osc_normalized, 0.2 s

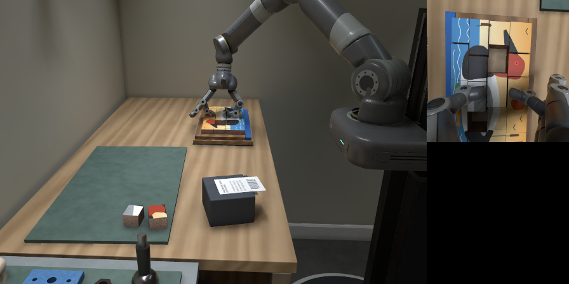R 503 -412 58, 5 25 -97, 100 -1 5, 44, tips 0 -36 158, 30 110 169, 0 31 161, -30 110 169. Base. Camera 457 1046 527, 5 -93 -37, -100 -5 0

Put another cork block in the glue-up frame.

[0.005, 0.025, 0.079, -0.001, 0.003, -0.013, 0.35, 0.000, -0.015, 0.006, 0.000, 0.028, -0.025, 0.000, 0.023, -0.006, 0.000, 0.028, -0.025, 0.000, 0.000, 0.000]
